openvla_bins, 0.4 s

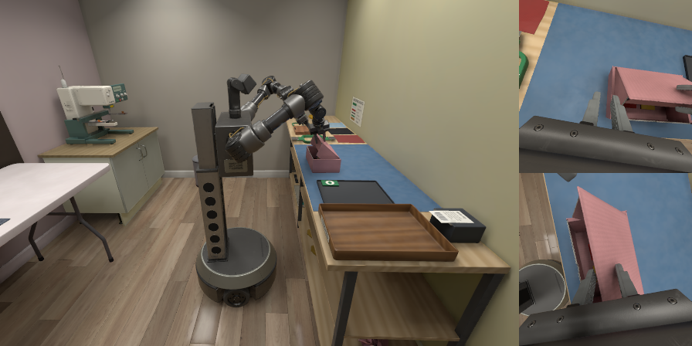R 367 -197 1459, 25 68 69, 97 -22 -13, 36. L 348 -286 1606, 63 73 26, -13 43 -89, 20. Base. Camera 615, -2 -91 -42

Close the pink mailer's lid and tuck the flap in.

113 150 139 127 138 107 81 140 127 133 136 128 178 14 128 128 128
